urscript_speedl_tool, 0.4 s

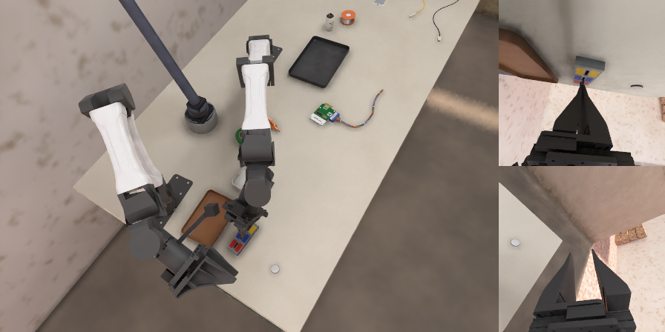R -116 772 200, 75 39 -54, 2 -82 -57, 34. L -111 928 351, -43 70 -57, 80 0 -60, 1. Camera 1763, -9 86 51, 99 10 0

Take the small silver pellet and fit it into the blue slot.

speedl(in_tool([0.000, 0.000, 0.000, 0.00, 0.00, 0.00]), a=5) # right
rq_move(140) # right
speedl(in_tool([0.015, -0.002, 0.011, 0.01, 0.02, -0.01]), a=5) # left
rq_move(255) # left
